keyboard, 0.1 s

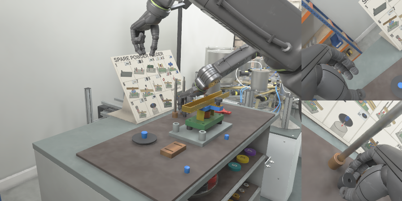R 149 359 1029, -4 100 4, -63 -6 78, 19, tips 13 25 104, 19 57 105, 5 56 105, -9 34 52, -17 33 47. L -11 76 747, 0 100 0, 75 0 -66, 25, tips 13 -21 105, 20 -58 105, 5 -58 105, -8 -34 56, -18 -33 50. Base. Camera 397, 0 29 96, 100 0 0

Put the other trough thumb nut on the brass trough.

R> a1 r22 s1 x15 little -1 0 -2
